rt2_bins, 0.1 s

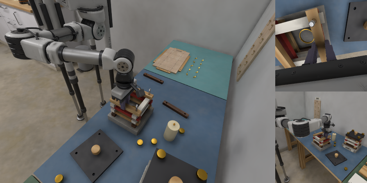R 665 -106 148, 0 0 -100, 31 -95 0, 21. Base. Camera 985 -347 613, -52 51 -69, 66 75 6

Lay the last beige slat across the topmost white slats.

0 128 128 128 128 128 128 183 128 128 128
